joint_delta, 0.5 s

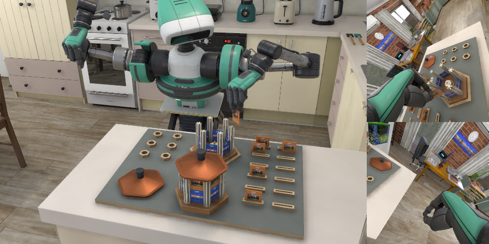R joints 147 79 -84 116 -85 105 -137, 399 -325 287, 0 0 -100, 99 -12 0, 0, tips 13 41 123, 19 51 125, 6 44 68, -10 41 60, -21 40 55. L joints -25 96 65 115 114 -71 -19, 462 279 188, 16 1 -99, -63 77 -10, 0, tips 15 -41 124, 16 -55 126, 6 -44 66, -10 -41 59, -22 -41 53. Torso joints 184. Base. Camera 1543 412 718, -85 -25 -47, -27 96 -3

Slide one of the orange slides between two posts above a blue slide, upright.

Rt501502499i500497499m500500500r500500500l500500500 L499527497508538520466500t500495499i501507498m500500500r500501501l500500500 B500500500
